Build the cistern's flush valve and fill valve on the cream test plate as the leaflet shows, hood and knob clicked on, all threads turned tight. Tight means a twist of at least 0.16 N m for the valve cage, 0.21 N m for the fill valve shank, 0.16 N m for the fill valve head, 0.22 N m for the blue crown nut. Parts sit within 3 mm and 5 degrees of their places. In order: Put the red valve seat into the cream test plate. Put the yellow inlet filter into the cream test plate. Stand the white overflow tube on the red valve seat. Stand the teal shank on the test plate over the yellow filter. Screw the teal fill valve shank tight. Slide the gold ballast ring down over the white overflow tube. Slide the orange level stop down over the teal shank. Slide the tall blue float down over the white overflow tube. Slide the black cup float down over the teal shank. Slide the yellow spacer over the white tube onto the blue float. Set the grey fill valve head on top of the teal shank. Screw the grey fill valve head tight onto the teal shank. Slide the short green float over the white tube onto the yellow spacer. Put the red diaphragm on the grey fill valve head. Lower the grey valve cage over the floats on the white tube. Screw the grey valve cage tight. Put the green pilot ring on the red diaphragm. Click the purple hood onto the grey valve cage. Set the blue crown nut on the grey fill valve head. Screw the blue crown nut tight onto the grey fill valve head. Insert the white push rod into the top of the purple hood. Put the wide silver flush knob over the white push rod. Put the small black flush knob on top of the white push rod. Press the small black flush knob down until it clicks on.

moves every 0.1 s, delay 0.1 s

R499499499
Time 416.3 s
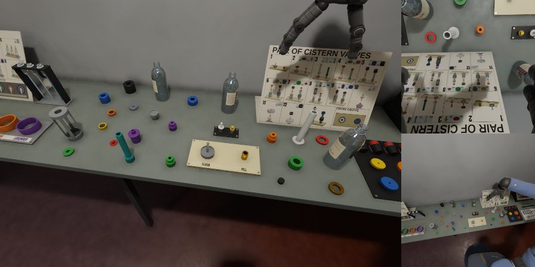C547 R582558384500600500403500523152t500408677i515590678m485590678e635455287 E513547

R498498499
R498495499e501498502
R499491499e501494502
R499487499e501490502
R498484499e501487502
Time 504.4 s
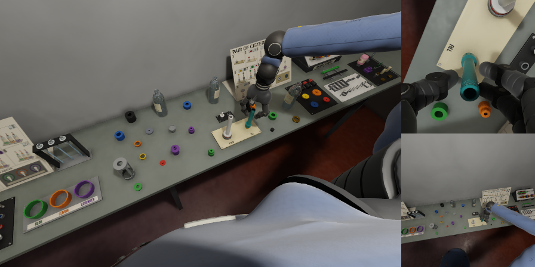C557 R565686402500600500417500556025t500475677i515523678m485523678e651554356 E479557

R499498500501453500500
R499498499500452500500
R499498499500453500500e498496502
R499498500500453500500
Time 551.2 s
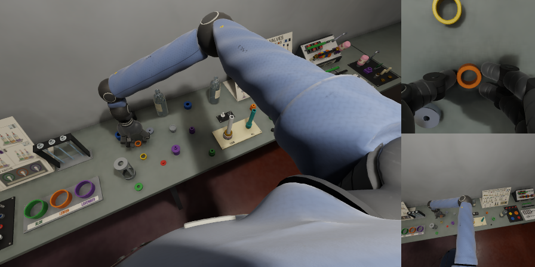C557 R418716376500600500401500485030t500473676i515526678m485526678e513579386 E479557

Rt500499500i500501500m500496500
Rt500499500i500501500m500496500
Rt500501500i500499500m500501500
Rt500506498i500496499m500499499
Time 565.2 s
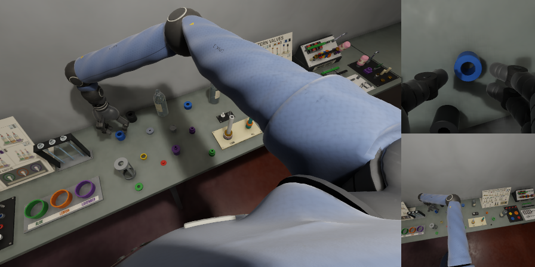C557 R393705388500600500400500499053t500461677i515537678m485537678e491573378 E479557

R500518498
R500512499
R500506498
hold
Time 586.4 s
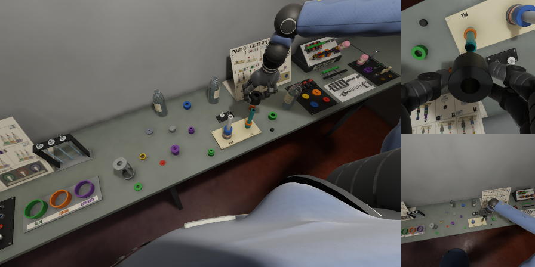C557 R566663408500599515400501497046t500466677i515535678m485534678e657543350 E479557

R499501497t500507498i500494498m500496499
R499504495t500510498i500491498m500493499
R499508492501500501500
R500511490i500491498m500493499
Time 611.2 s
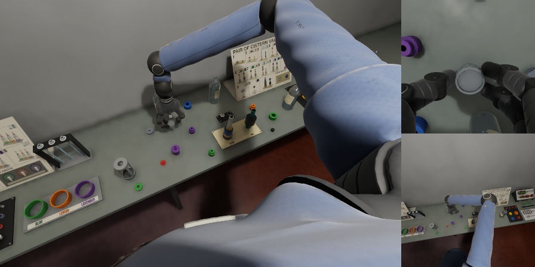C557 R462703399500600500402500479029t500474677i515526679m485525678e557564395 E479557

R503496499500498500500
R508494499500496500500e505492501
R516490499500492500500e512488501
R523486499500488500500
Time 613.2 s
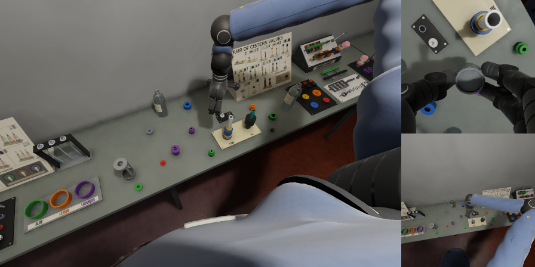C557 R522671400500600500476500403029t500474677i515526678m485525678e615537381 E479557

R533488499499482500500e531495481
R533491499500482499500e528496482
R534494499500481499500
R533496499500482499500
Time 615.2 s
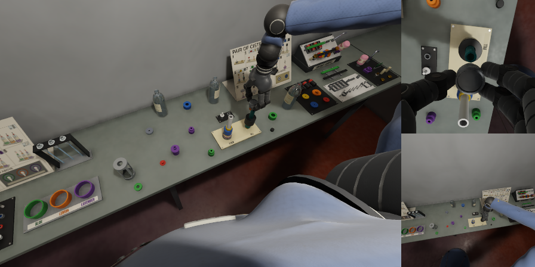C557 R562666402501600501548500412028t500475677i515526678m485524678e650537357 E479557

R506511502501500501500t500509497m500494498
R504508500
R502504499
R500501499501500500500
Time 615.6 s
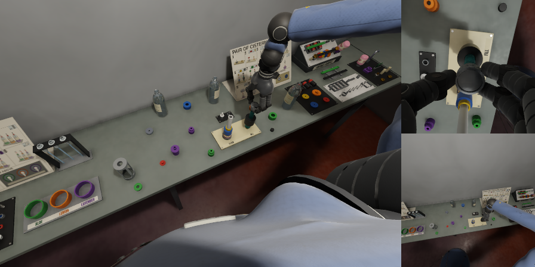C557 R564672403499600501548502412028t500474677i515526678m485525678e651541355 E479557

hold
hold
R499499498
R499501498
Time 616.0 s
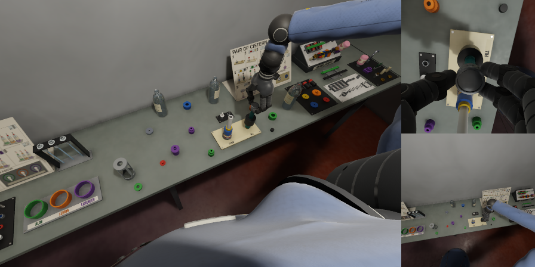C557 R565672403499600502548502412028t500474677i515526678m485525678e652541355 E479557

R499505499
R499507499500499501500e501510499
R499506499e504510497
R500504499501500500500e504510497
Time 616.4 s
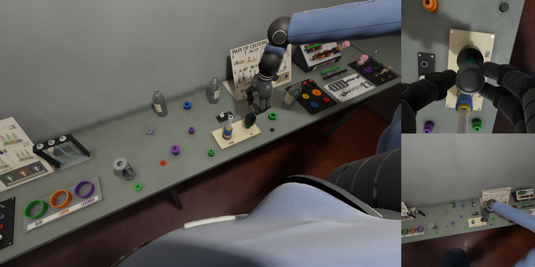C557 R564675403499600502548502412028t500474677i515526678m485525678e651543355 E479557

hold
R499500498i500491498m500493498
Rt500511496m500493498
Rt500510497
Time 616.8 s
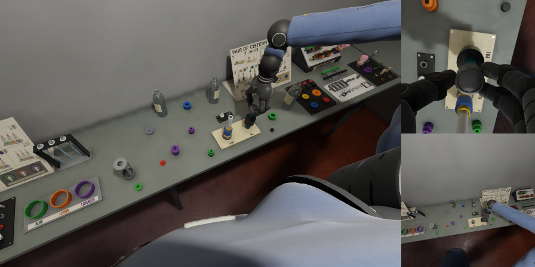C557 R564676403499600503548503412028t500474677i515526678m485524677e652545355 E479557

R499499499500504500500t500512496i500490497m500492498
R500499499500520501500t500513496i500489497
R500499499500538501500
R500499498500546500500
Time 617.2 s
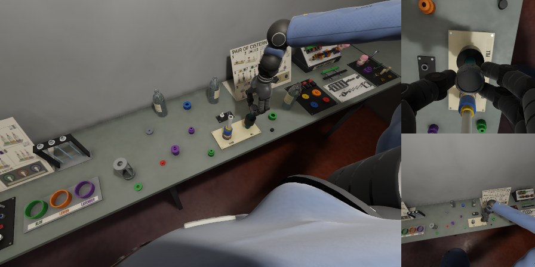C557 R565676403499600502537503407028t500474677i515525678m485524677e652546355 E479557

R500500498500547500500e498502501
R500499498500547500500
R500499498500547500500
R500499498500548500500
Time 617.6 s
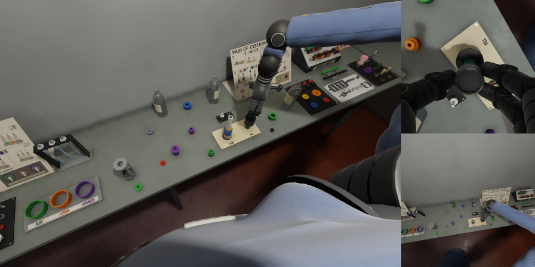C557 R565677403500600502468502405028t500474677i515525678m485524677e652547355 E479557

R500499497500548500500
R500499497500547500500
R499499497500548500500
R499499496500547500500
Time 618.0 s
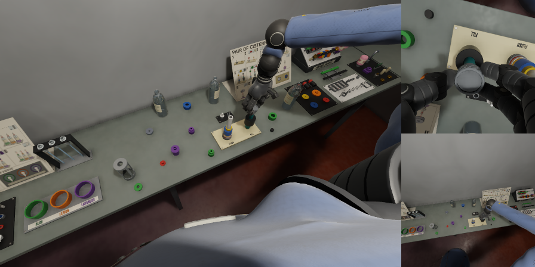C557 R565677403502600502413502451028t500474677i515525678m485524678e652550355 E479557

R499499496500546500500e497497504
R499499496500547500500e497495504
R498499496500547500500e499501502
R498499496499547500500e500505500
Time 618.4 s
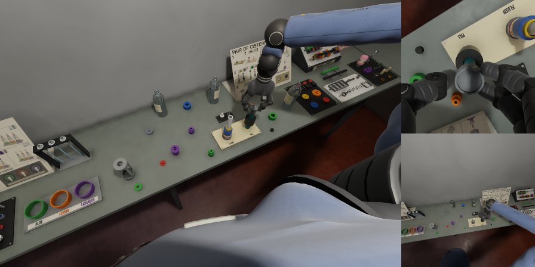C557 R565677403502600501402502520028t500474677i515525678m485524678e651549356 E479557

R498499497499547500500e500506500
R497499497500547500500
R497499497500547500500e501504499
R497499497500547501500
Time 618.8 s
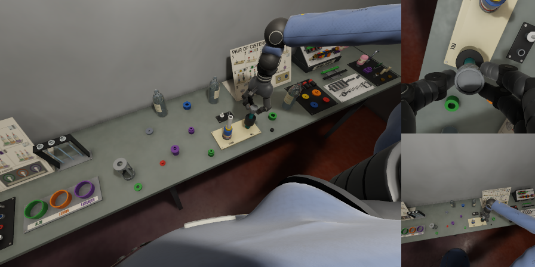C557 R565677402502600499440502580028t500474677i515525678m485524678e651551356 E479557

R497499497500547501500
R497499498500548500500e501503499
R497499498500538500500
R496499498500519500500
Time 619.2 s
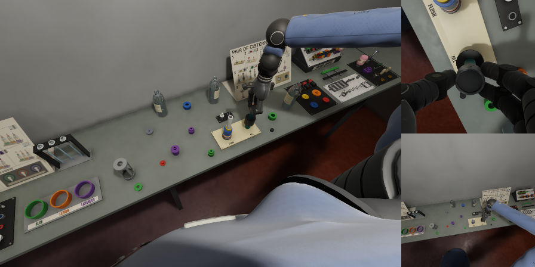C557 R565677402500600498508502600028t500474677i515525678m485524678e652552355 E479557

R497499498
hold
hold
Rt500507498i500494499m500495499
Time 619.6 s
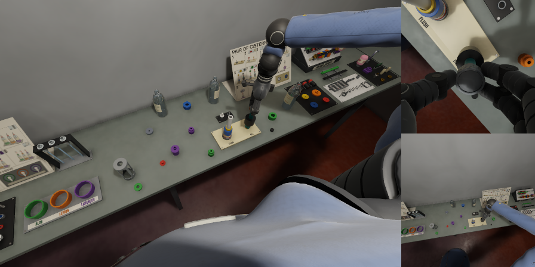C557 R565677402500600498525502597028t500475677i515525678m485525678e652553355 E479557

Rt500501500i500499500m500499500
Rt500499500i500501500m500501500
Rt500497500i500502500m500502500
Rt500496500i500503500m500504500
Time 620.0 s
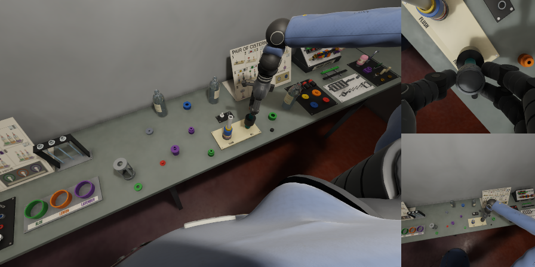C557 R565677402500600498525502597030t500474677i515527679m485526678e652553355 E479557

Rt500494500i500505500m500506500
Rm500506500
Ri500502500m500502500
hold
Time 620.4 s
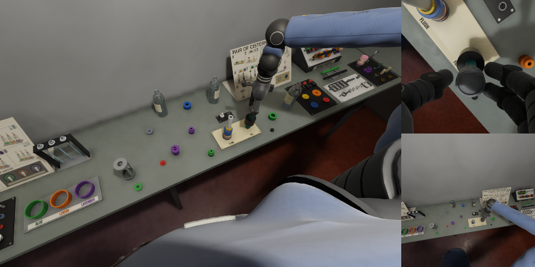C557 R565677402500600498524502597041t500468677i515531679m485532678e652553355 E479557

hold
R499499499500491500500
R499499500501472500500
R500498500502458500500e500497500
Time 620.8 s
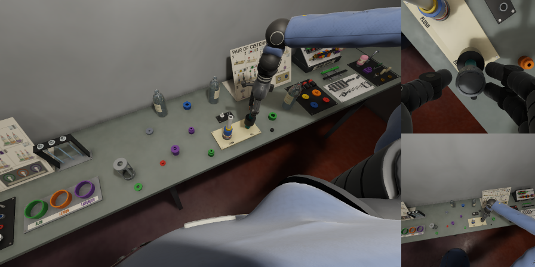C557 R565677402500600498519502598043t500467677i515532679m485532678e652553355 E479557

R500498499502453500500
R500498498501452500500
R500498498500452500500e500499500
R500498499500453500500
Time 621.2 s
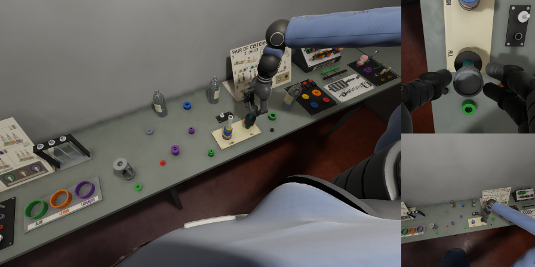C557 R565677402500600500453500588043t500467677i515532679m485532678e652552355 E479557

R499499499501453500500e499498501
R499499498500452500500
R499498499500453500500
R500498499500452500500e501496500
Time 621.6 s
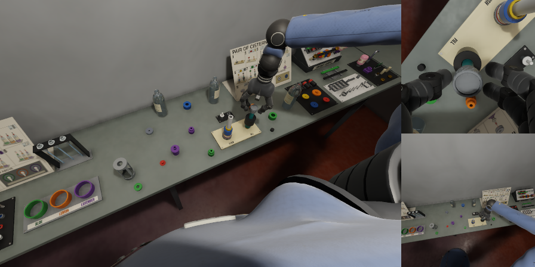C557 R565677402500600500406500535043t500467677i515532679m485532678e652550355 E479557

R500499499501453500500
R499498499501453500500
R500498498500453499500e499497501
R499498499500453499500
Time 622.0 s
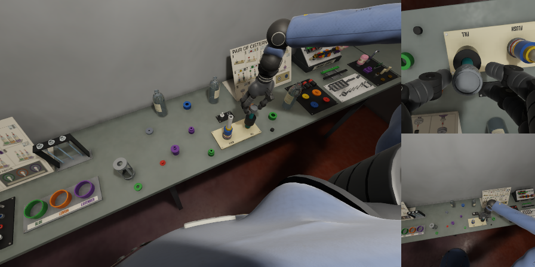C557 R565676403500600501407500464043t500467677i515532679m485532678e652549355 E479557

R498498499500453500500
R500499498500452500500e501498499
R500499498501453500500
R499498499501453500500
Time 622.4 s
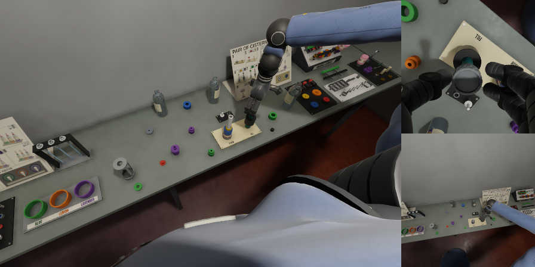C557 R565676402500600500454500411043t500467677i515532679m485532678e652547355 E479557

R499498499500453500500e499496501
R499498499500453500500
R499498499500453500500
R500499498500453500500e499496501
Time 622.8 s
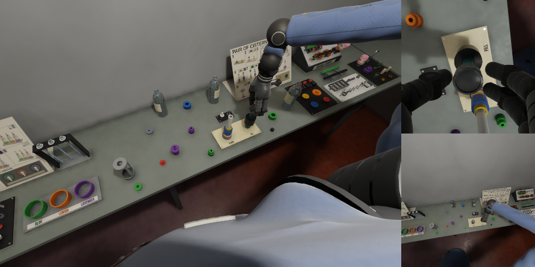C557 R565676403499600500524501403043t500467677i515532679m485532678e651545356 E479557

R499499499501452500500
R499498499501452500500
R499499498500453500500
R499498498500453500500e497498502
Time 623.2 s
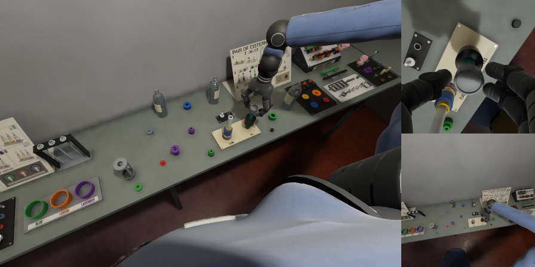C557 R565677403500600500582500443043t500467677i515532679m485532678e651545356 E479557

R499498498500452500500
R499498499501452500500e497496502
R499498498501452500500
R499498498500453500500
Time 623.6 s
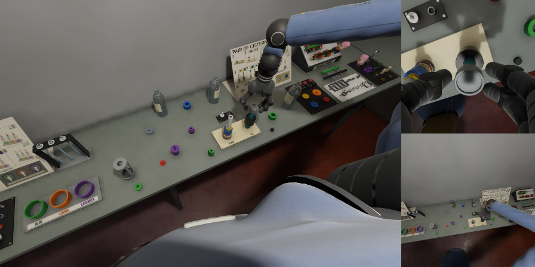C557 R565677403500600500599500512043t500467677i515532679m485532678e650542357 E479557

R500498498500453500500e498498501
R500498499500458500500
R500498499500476500500
hold
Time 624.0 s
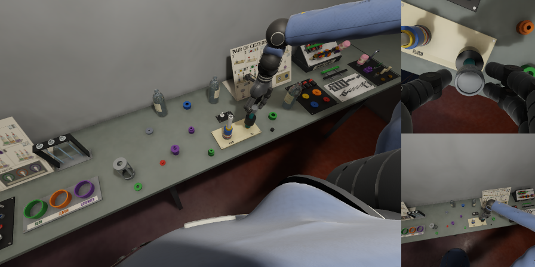C557 R565676402500600500569500573043t500467677i515532679m485532678e649540357 E479557

R499499498
R499499498
Rt500506499i500494499m500495500
hold
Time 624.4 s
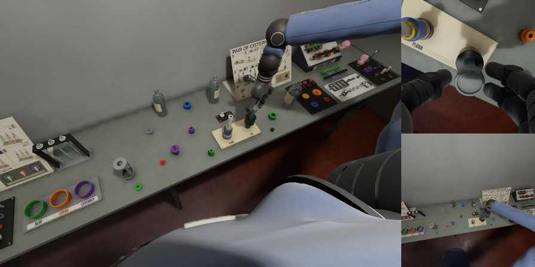C557 R565676402500600500564500577043t500467677i515532679m485532678e649540357 E479557

Rt500506500i500494500m500495500
Rt500505500i500495500m500495500
Rt500499500i500495500m500495500
Rt500502500i500499500m500499500
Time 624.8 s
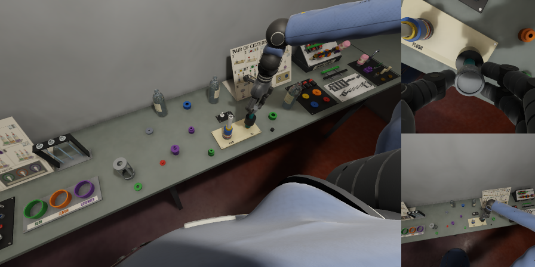C557 R565676402500600500564500577031t500473677i515526678m485527678e649540357 E479557

Rt500507498i500496499m500496499
Rt500512496i500493497m500494497
R499498499500506500500t500513496i500491497m500491497
R499498499500524500500
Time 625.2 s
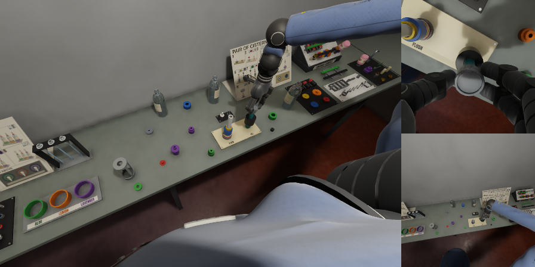C557 R565676402500600500564500577029t500474677i515525678m485525678e649540357 E479557

R499498499500540500500i500491497e501504499
R500498499500547500500
R500498499500548500500e501502499
R500498498500547499500
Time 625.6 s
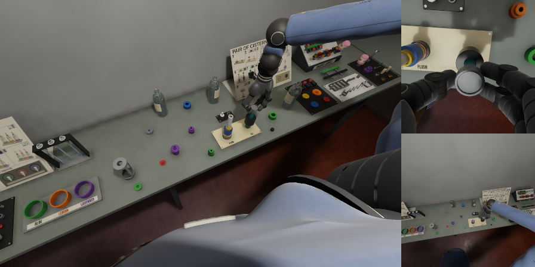C557 R565676403500600500594501535028t500474677i515525678m485525678e650542357 E479557

R499498498500547499500
R499498498500547500500
R500498498500547500500e502505498
R500498498500548500500
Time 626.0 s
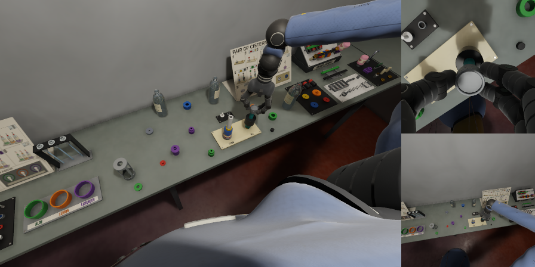C557 R565677403500600500593500464028t500474677i515525678m485525678e651544356 E479557

R499498497500548500500
R499498497500547500500
R499498497500547500500
R499498497500547500500
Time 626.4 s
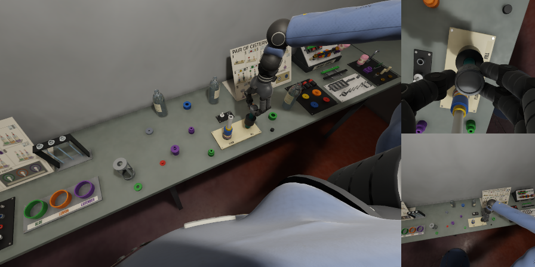C557 R565677403499600500546501411028t500474677i515524678m485524678e651546355 E479557

R499498497500547500500
R498498497499548500500
R498498497499548500500
R498498497500547500500
